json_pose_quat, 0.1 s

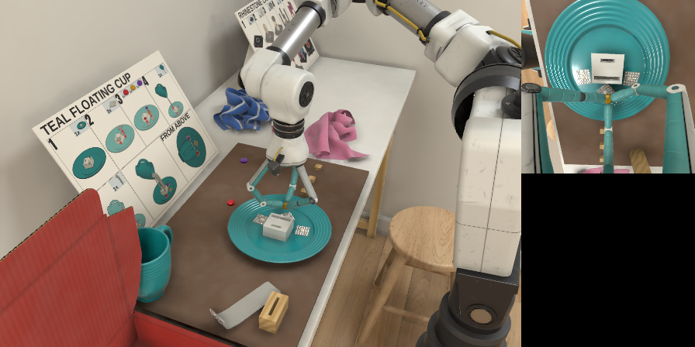R 406 -56 26, 0 0 -100, 91 -42 0, 11, tips 0 -11 167, 11 6 167, -11 7 167. Base. Camera 106 698 689, 35 -74 -57, -90 -43 0
{"arm": {"position": [0.406, -0.056, 0.026], "rotation": [0.000, 0.844, 0.536, 0.000], "gripper": 0.011, "thumb": [0.000, -0.011, 0.167], "index": [0.011, 0.006, 0.167], "middle": [-0.011, 0.007, 0.167]}, "base": [0.000, 0.000, 0.000]}

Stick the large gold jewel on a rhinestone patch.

{"arm": {"position": [0.401, -0.055, 0.014], "rotation": [-0.003, 0.844, 0.537, -0.002], "gripper": 0.000, "thumb": [0.000, -0.010, 0.166], "index": [0.006, 0.003, 0.164], "middle": [-0.005, 0.005, 0.164]}}
